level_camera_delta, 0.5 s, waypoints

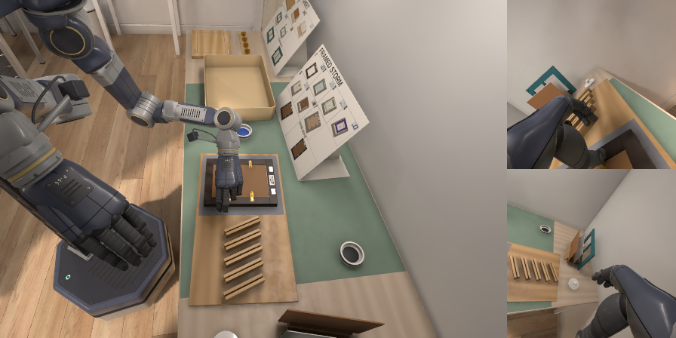R -181 410 189, 0 100 0, 89 0 -45, 96, tips 15 -12 123, 21 106 124, 4 106 125, -13 107 122, -28 104 102. L -36 709 422, 2 95 -31, -5 31 95, 46, tips 16 -17 124, 23 -77 125, 7 -78 125, -10 -40 66, -22 -39 59. Base. Camera 765, 6 79 61, 100 -8 0

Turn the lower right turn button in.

R500500500 L512500513500500500501t500501500i500500500m499499500r500500500l500500500 B500500500
